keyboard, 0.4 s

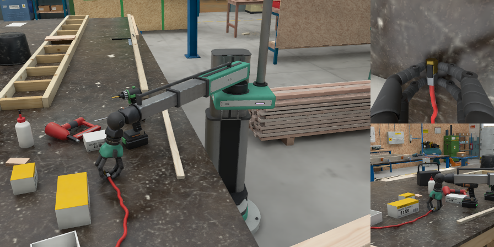R -333 839 1270, -20 97 -11, 86 23 46, 22, tips 19 -20 147, 18 18 145, -18 18 145, -18 -20 147. Camera 856, 0 43 90, 100 0 0

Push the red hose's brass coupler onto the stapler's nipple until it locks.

> x21 thumb 0 29 -15 index 0 -37 -22 middle 0 -35 -22 ring 0 37 -23
